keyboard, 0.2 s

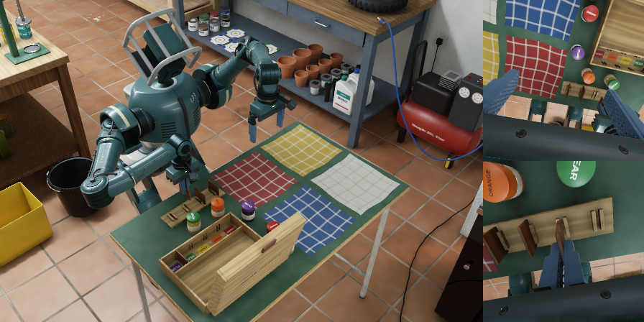R -205 1219 1260, 0 100 1, -73 1 -68, 4. L 78 952 1255, 0 100 0, -73 0 -68, 110. Base. Camera 1333, 0 65 76, 100 0 0

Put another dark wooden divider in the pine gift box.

R> d6 r11 s22 x4
